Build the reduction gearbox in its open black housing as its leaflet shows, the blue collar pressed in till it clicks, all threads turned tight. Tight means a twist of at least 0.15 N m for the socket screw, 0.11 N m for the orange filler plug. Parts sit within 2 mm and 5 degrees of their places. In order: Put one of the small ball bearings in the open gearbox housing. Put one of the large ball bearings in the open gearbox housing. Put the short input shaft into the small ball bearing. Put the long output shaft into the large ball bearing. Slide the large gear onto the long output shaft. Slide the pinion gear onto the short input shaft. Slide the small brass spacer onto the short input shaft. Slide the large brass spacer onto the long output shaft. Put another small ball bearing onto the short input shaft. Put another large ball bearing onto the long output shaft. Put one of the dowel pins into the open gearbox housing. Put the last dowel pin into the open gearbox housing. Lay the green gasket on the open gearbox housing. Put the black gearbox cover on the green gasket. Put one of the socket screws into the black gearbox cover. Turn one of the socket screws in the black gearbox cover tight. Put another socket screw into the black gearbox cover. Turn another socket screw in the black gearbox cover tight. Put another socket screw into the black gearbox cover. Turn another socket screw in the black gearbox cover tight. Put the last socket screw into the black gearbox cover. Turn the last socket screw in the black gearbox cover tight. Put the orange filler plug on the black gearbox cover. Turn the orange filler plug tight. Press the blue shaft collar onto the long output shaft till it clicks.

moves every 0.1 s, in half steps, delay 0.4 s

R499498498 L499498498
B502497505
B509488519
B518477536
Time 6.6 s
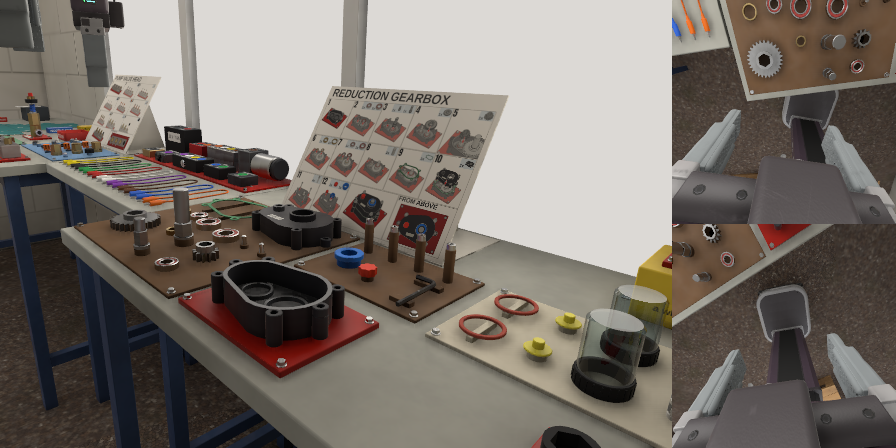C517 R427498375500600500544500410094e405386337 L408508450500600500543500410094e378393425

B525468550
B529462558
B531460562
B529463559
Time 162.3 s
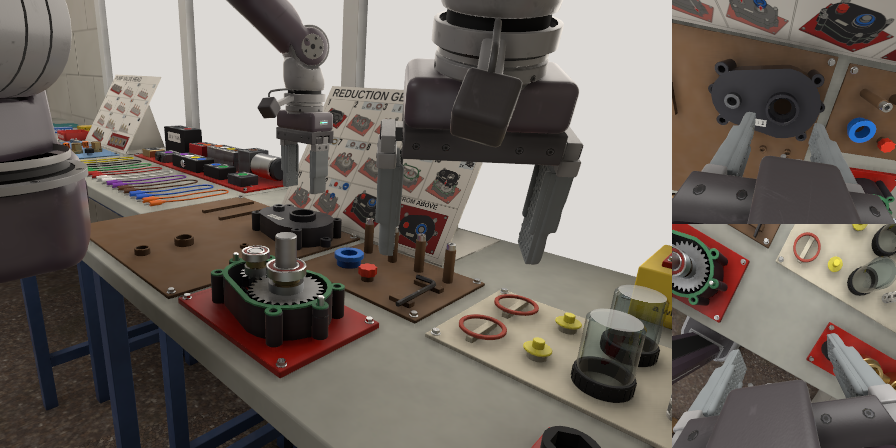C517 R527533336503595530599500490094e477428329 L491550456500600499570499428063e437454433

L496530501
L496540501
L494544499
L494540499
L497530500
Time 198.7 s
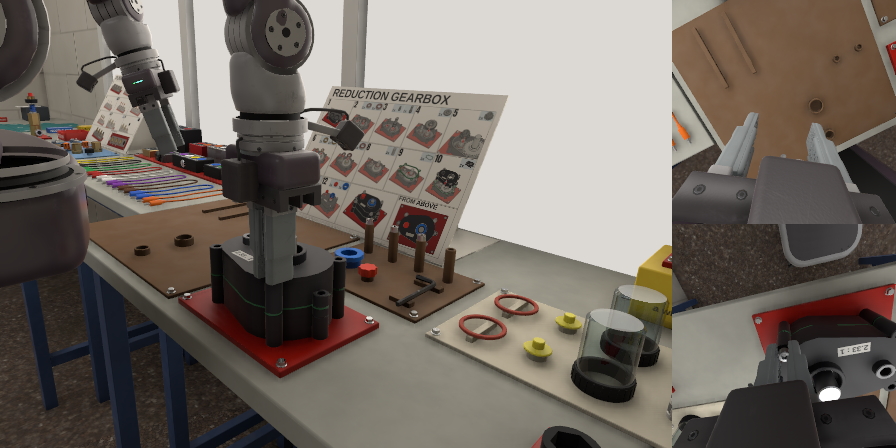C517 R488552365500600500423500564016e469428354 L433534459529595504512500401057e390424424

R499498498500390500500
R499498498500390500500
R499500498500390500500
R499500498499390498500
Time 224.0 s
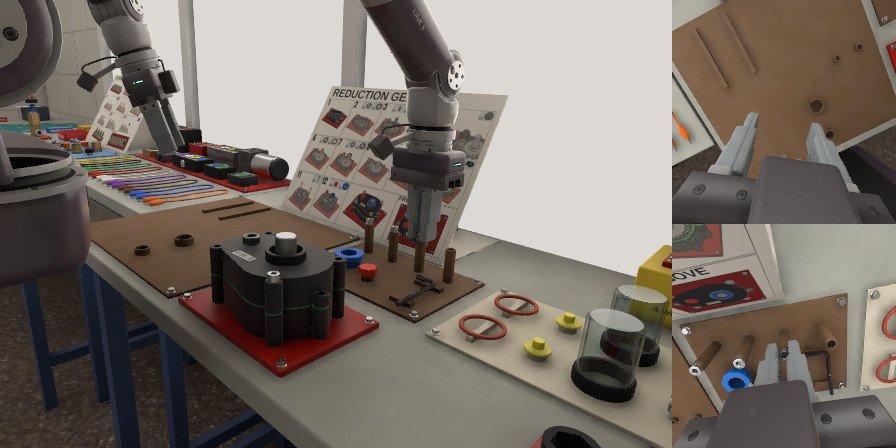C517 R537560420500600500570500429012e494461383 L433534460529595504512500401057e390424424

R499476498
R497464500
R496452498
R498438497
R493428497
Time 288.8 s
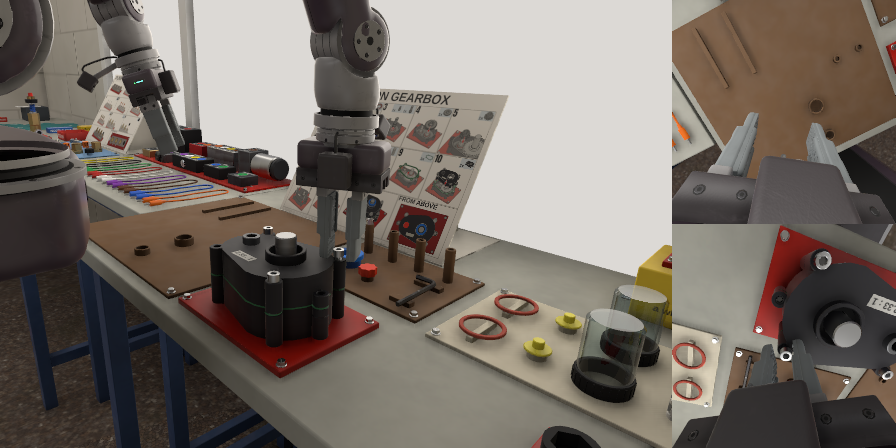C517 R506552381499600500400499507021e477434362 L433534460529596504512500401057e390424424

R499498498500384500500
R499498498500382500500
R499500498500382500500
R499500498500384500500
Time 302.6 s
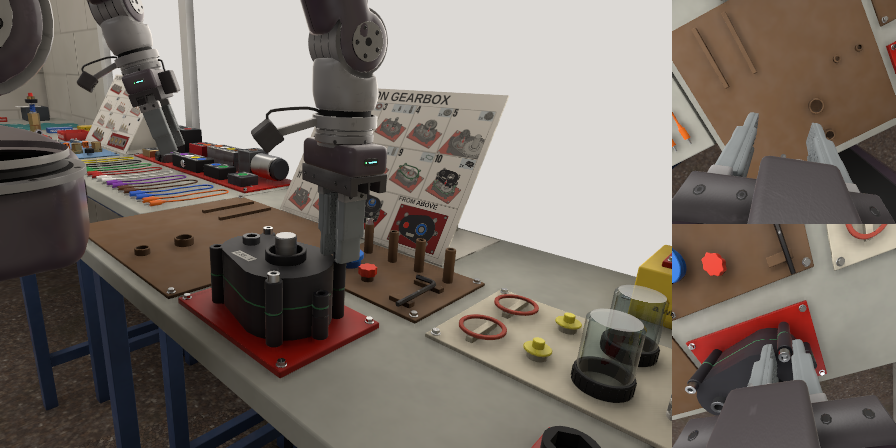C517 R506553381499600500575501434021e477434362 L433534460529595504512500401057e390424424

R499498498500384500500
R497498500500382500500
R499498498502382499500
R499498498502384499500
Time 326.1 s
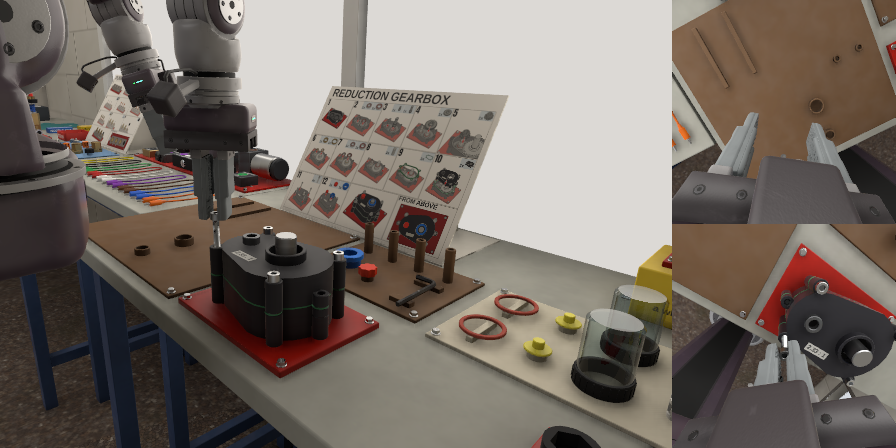C517 R468544389499600500599501516012e454424363 L433534460529595504512500401057e390424424

R499510498500396500500
R499510498500396500500
R499510498502396499500
R499510498503396500500
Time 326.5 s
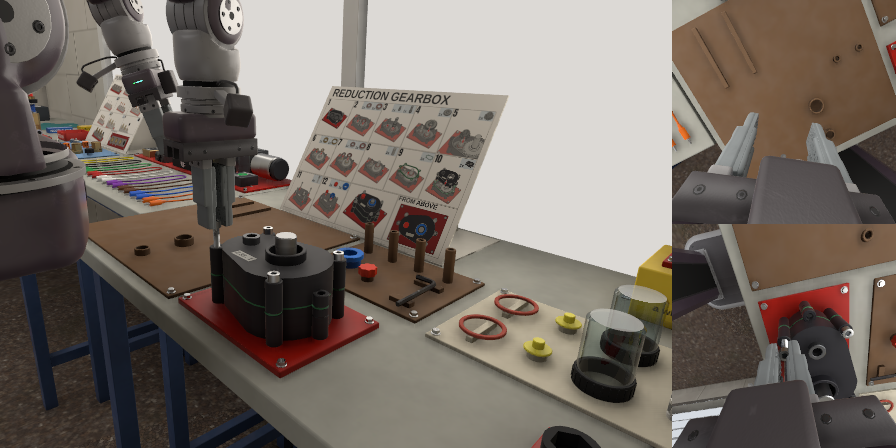C517 R468547389500600499558501582012e455425365 L433534460529595504512500401057e390424424

R499510498500396500500
R500510497500398500500
R499506498500422500500
R499498498500510500500
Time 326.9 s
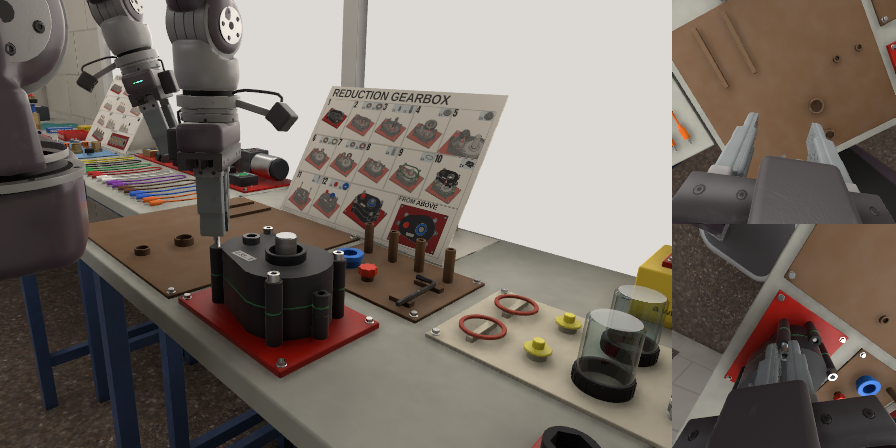C517 R468549389500600500481500598012e456427367 L433534460529595504512500401057e390424424

hold
hold
hold
hold
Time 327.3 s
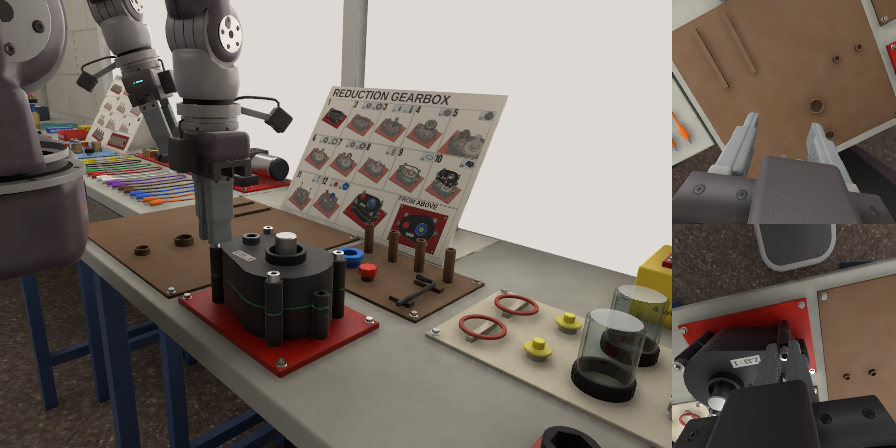C517 R468551389500600500430500572012e456428368 L433534460529595504512500401057e390424424

hold
R499498498500548500500
R499500498500596500500
R499500498502610499500
R499500498502610499500
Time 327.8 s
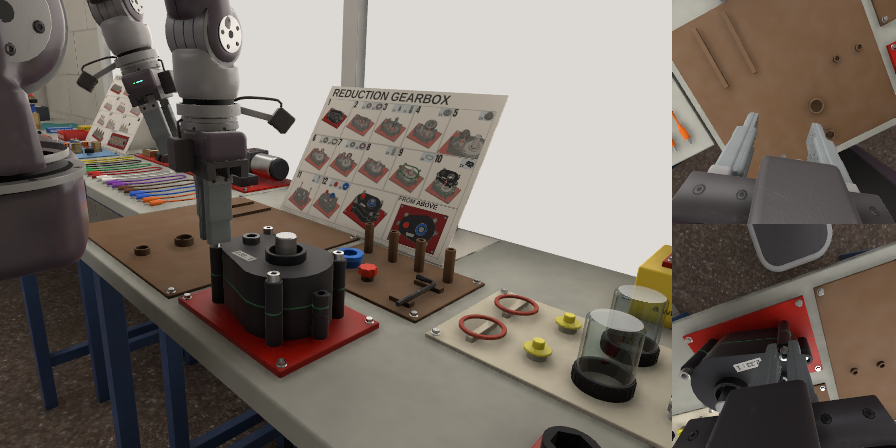C517 R468551389500600500441500580012e457428368 L433534460529595504512500401057e390424424

R499500498500610500500
R499500498501614502500
R499500498501612502500
R500500497500612500500
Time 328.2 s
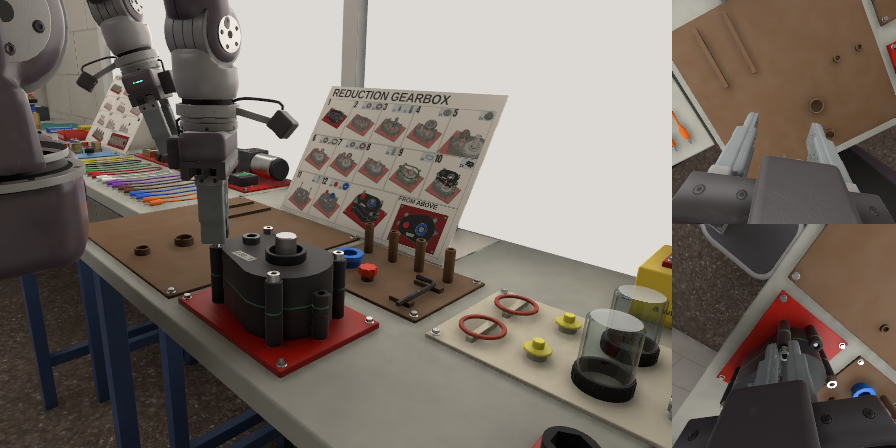C517 R468551389501600500514500599012e456428368 L433534460530595504512500401057e390424424

R500500497500612500500
R499500498500612500500
R498500497500614500500
R498500497500612500500
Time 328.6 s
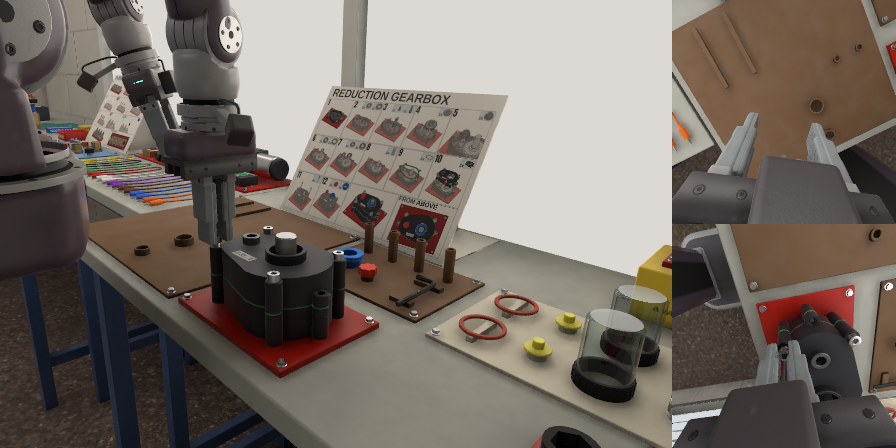C517 R468551389500600500585500553012e456428367 L433534460529595504512500401057e390424424

R498500497500610500500
R498500497500612500500
R498500497500614500500
R498500497502612499500
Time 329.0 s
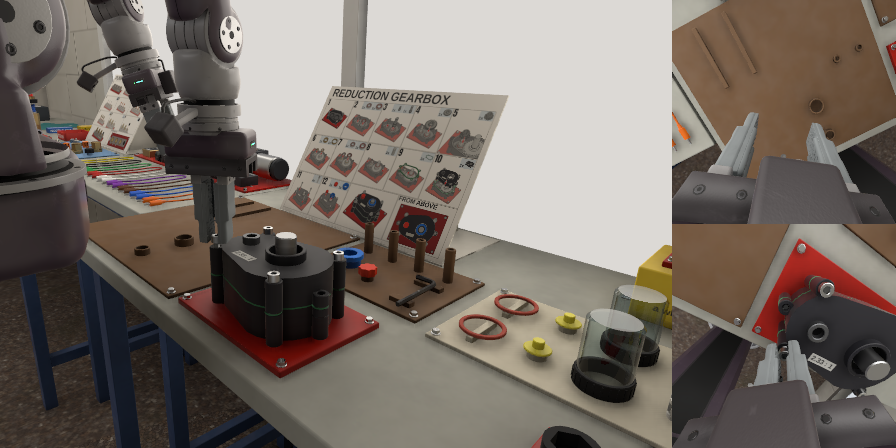C517 R468551389500600500595500470012e456428367 L433534460529595504512500401057e390424424

R498500497502612499500
R496500498500612500500
R497500500501612502500
R497500500503612500500
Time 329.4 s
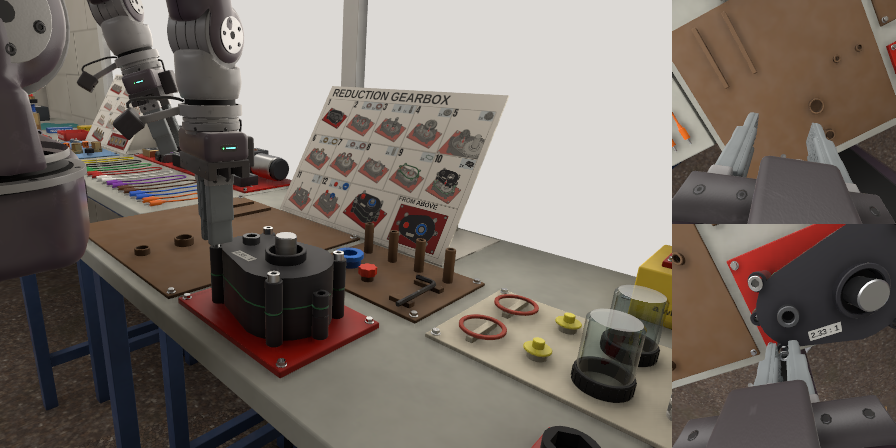C517 R468551389500600500540500408012e456428367 L433534460529595504512500401057e390424424

R497500500502612499500
R497500500500612500500
R497500500501612502500
R498500501502612499500
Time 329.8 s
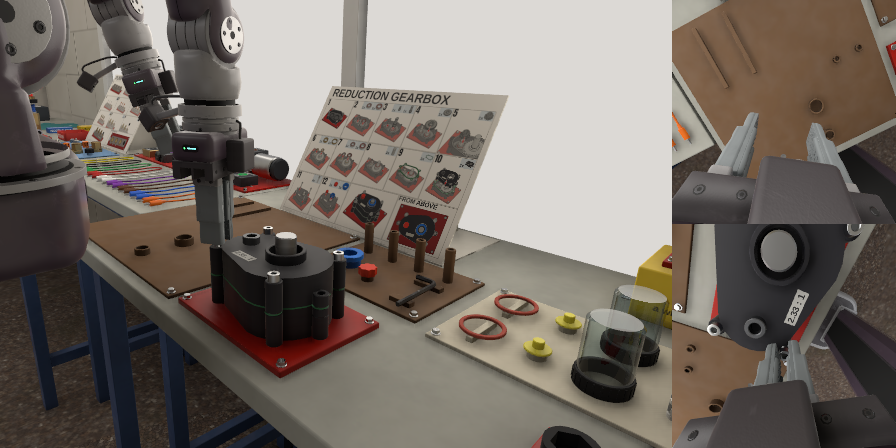C517 R468551389500600500457500410012e456428367 L433534460529595504512500401057e390424424

R498500501502612499500
R498500501502604499500
R500500500502564499500
R500500500500522500500
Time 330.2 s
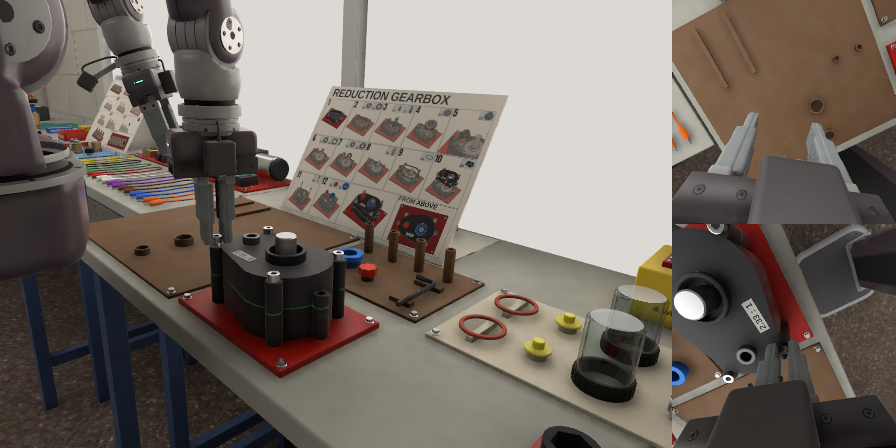C517 R468551389500600499403500474012e456428367 L433534460529595504512500401057e390424424

R500500500500504500500
hold
R500500500500490500510
R500500500500450500509
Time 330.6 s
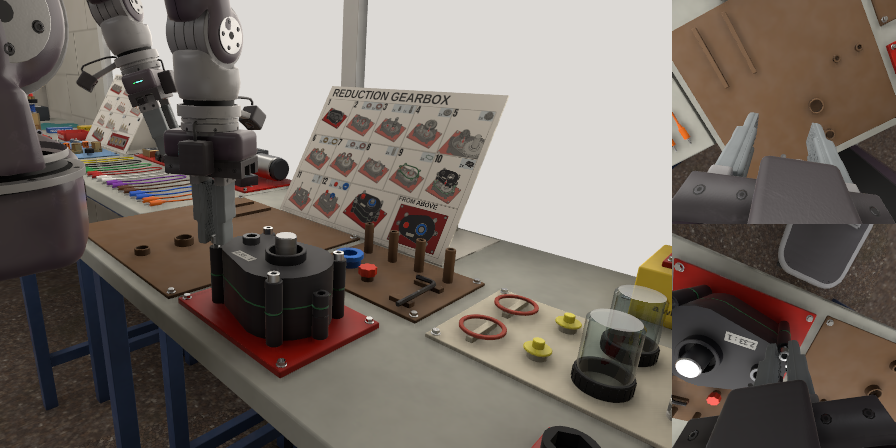C517 R468551389500600499403500524012e456428367 L433534460529595504512500401057e390424424

R500500500500406500500
R500498500500386500500
R499498498500384500500
R499498498501382502500
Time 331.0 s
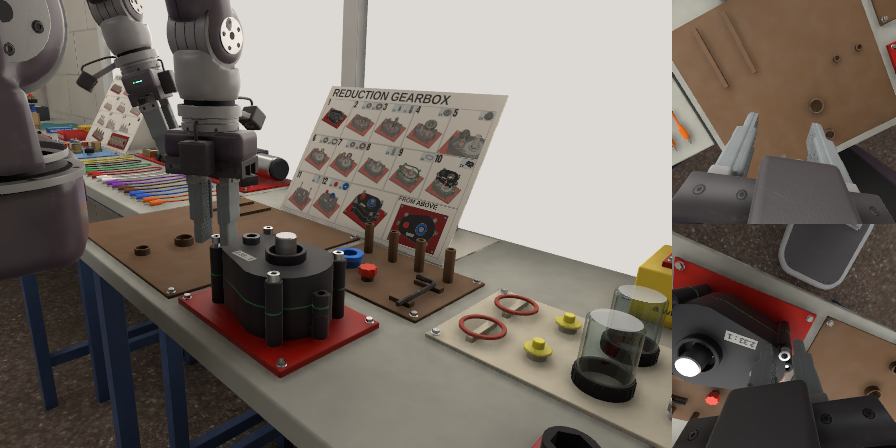C517 R468551389500600499400500508021e456428367 L433534460529595504512500401057e390424424

R499500498501382502500
R499500498500384500500
R499498498499384498500
R499498498498382501500
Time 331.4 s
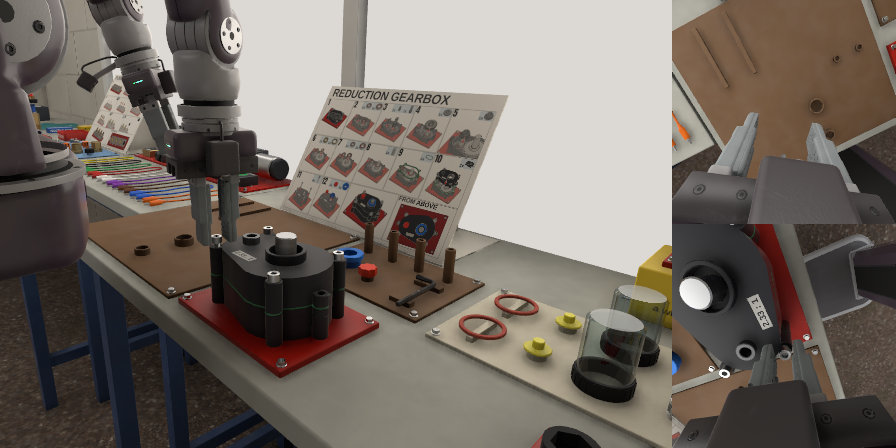C517 R468551389500600500431500428021e456428367 L433534460529595504512500401057e390424424

R499498498498382501500
R500500497500384500500
R499500498500384500500
R499498498500382500500
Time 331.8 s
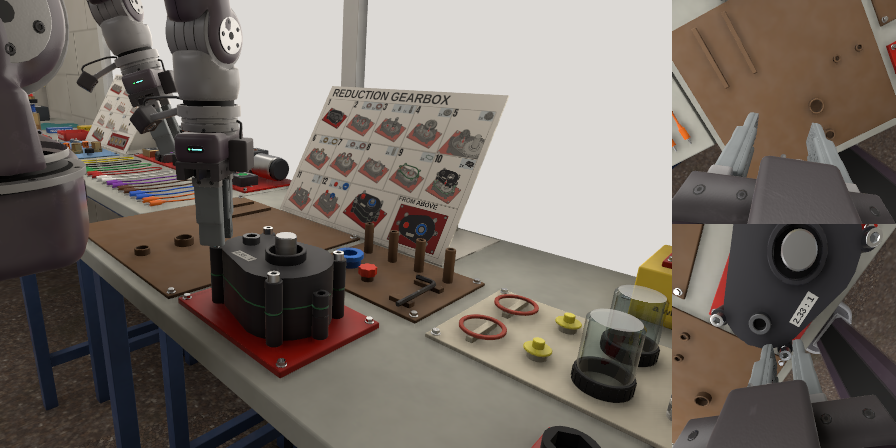C517 R468551389500600499513499401021e456428368 L433534460529595504512500401057e390424424

R499498498500382500500
R499500498500382500500
R499500498500384500500
R500498497500384500500
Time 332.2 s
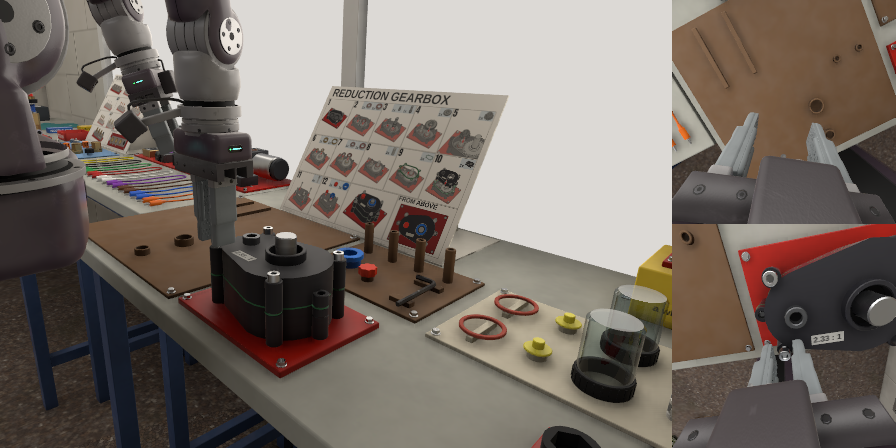C517 R468551389500600500585500448021e457428368 L433534460529595504512500401057e390424424

R500498497499382498500
R500500500499384498500
R500500500500384500500
R499498498500384500500
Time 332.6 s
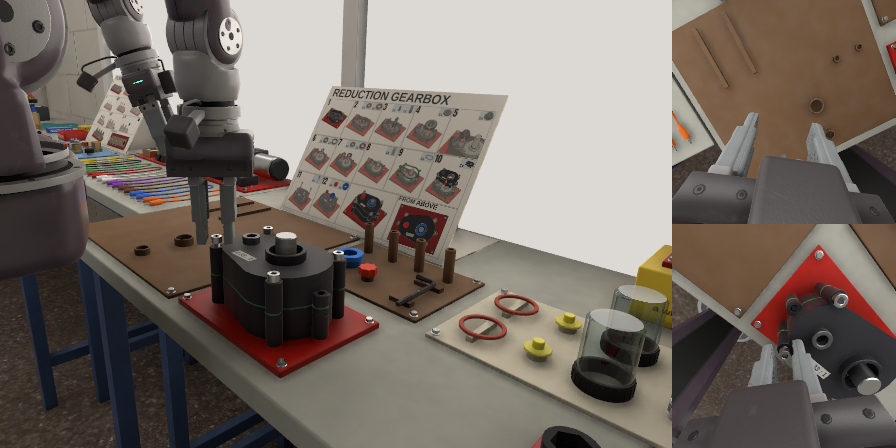C517 R468551389500600500594500535021e457428368 L433534460529595504512500401057e390424424

R499498498500382500500
R499498498500382500500
R499498498500382500500
R500498500500384500500
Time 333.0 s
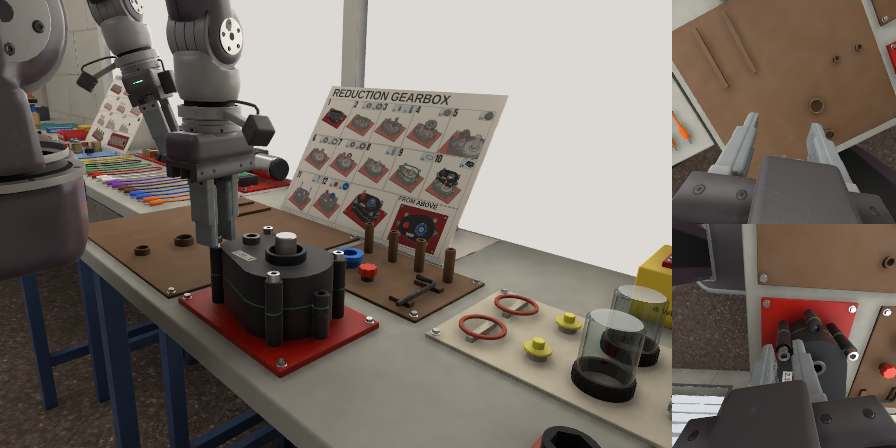C517 R468551389500600500531500595021e457428368 L433534460529595504512500401057e390424424

R500500500500392500500
R499500498500432500500
R500498497500476500500
R500498497
